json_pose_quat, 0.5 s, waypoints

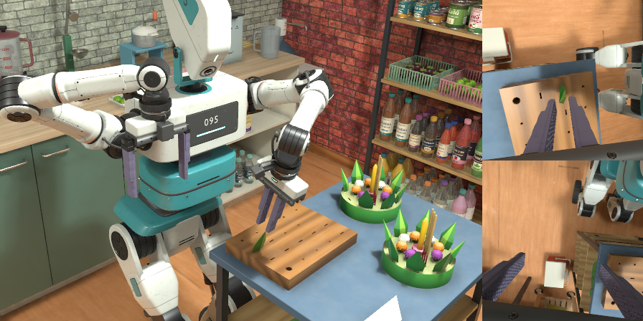R 303 -277 1107, 0 0 -100, 0 100 0, 128. L 434 -53 970, -25 -2 -97, -96 -7 25, 22. Base. Camera 1262 -897 1752, -66 60 -46, 66 75 3
{"right": {"position": [0.303, -0.277, 1.107], "rotation": [0.000, 0.000, -1.000, 0.000], "gripper": 0.128}, "left": {"position": [0.434, -0.053, 0.970], "rotation": [0.093, 0.727, -0.675, -0.088], "gripper": 0.022}, "base": [0.000, 0.000, 0.000]}

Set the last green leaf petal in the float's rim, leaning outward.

{"left": {"position": [0.418, -0.054, 0.903], "rotation": [0.093, 0.726, -0.676, -0.087]}}
